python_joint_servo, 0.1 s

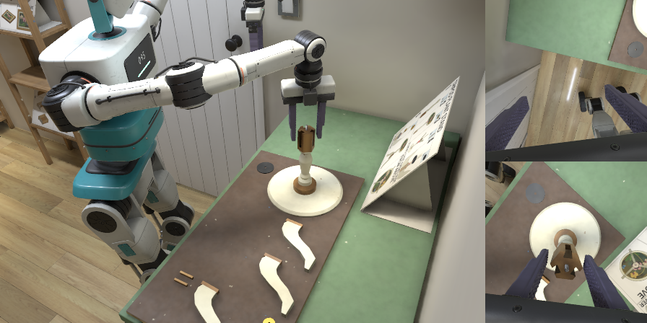R joints 102 5 -102 44 -71 90 117, 602 -67 1024, 0 5 -100, 98 19 1, 60. L joints -30 135 35 102 127 -80 34, 432 297 1098, 0 0 -100, 0 -100 0, 128. Torso joints 384. Base. Camera 598 -972 1652, -15 77 -62, 99 14 -8
right.servo_j([1.784, 0.088, -1.781, 0.766, -1.245, 1.566, 2.044])
right.gripper.move(0.060)
left.servo_j([-0.516, 2.364, 0.617, 1.786, 2.219, -1.390, 0.598])
left.gripper.move(0.128)
torso.move(0.384)
base.move(0.000, 0.000, 0.000)

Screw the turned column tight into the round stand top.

right.servo_j([1.796, 0.058, -1.800, 0.751, -1.264, 1.585, 2.055])
right.gripper.move(0.024)
left.servo_j([-0.515, 2.362, 0.617, 1.788, 2.219, -1.390, 0.598])
